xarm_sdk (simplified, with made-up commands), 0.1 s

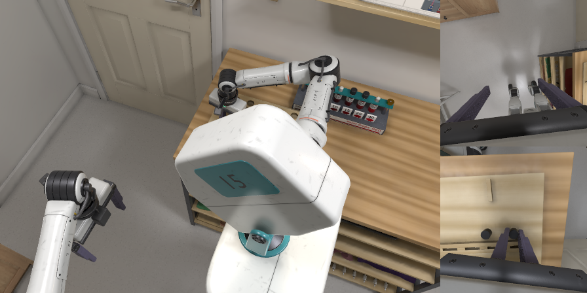R 337 -496 23, 0 0 -100, 99 -16 0, 23. L 432 86 307, 0 0 -100, 0 -100 0, 128. Base. Camera 67 234 1172, 19 -47 -86, -93 -38 0
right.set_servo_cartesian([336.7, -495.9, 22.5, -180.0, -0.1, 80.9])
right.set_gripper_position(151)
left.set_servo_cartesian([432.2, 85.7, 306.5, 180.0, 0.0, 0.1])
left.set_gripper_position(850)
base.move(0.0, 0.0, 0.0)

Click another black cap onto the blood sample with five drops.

right.set_servo_cartesian([335.8, -496.9, 25.5, -180.0, -0.1, 80.9])
right.set_gripper_position(2)
base.move(-0.2, 0.0, 0.0)
